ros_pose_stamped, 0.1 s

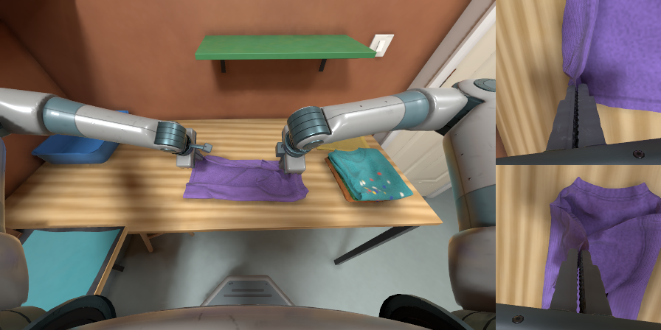R 520 -124 109, 42 0 -91, -91 0 -42, 4. L 614 204 49, 53 0 -85, -85 0 -53, 2. Base. Head 0 49. Camera 133 0 551, 66 0 -75, 0 -100 0
right_pose: {position: {x: 0.5204, y: -0.1241, z: 0.1088}, orientation: {x: -0.689, y: 0.692, z: -0.152, w: 0.150}}
right_gripper: {position: 0.0042}
left_pose: {position: {x: 0.6137, y: 0.2036, z: 0.0487}, orientation: {x: -0.679, y: 0.681, z: -0.195, w: 0.193}}
left_gripper: {position: 0.0025}
base: {forward: 0.0000, left: 0.0000, turn_left: 0.000}
head: {pan: -0.002, tilt: 0.851}

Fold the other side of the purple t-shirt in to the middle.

right_pose: {position: {x: 0.4956, y: -0.1238, z: 0.0900}, orientation: {x: -0.691, y: 0.694, z: -0.146, w: 0.143}}
right_gripper: {position: 0.0057}
left_pose: {position: {x: 0.6082, y: 0.2039, z: 0.0444}, orientation: {x: -0.674, y: 0.677, z: -0.210, w: 0.208}}
left_gripper: {position: 0.0000}
head: {pan: -0.004, tilt: 0.851}
